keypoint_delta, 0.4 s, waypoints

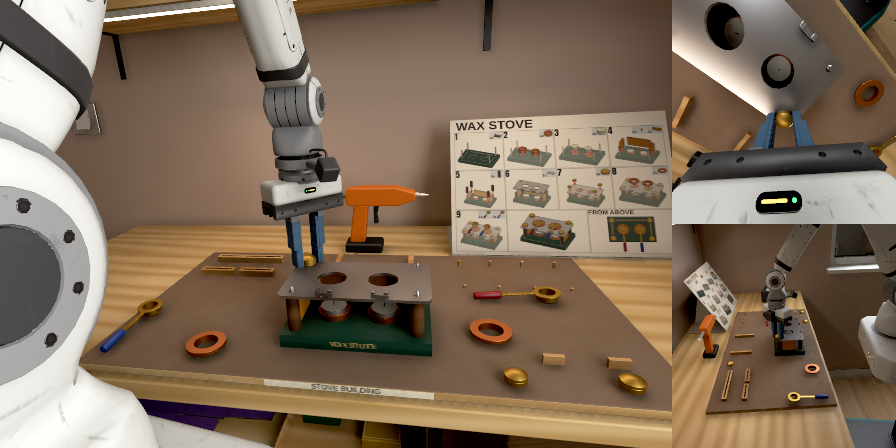R -56 227 569, 0 100 0, -83 0 -55, 24. Base. Camera 329, -2 30 95, 100 6 0

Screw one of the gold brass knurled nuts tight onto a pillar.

R500500500512500509488500492 B500500500
